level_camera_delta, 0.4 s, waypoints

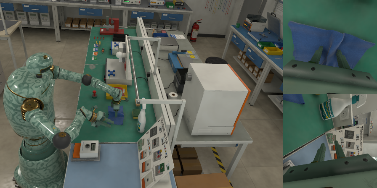R -104 1137 1200, 86 50 11, 50 -87 4, 30. L -87 1293 1495, 1 100 0, 9 0 -100, 45. Base. Camera 2107, 6 58 81, 100 -9 0

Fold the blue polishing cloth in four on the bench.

R501500500 L500505501500500500495 B500500500
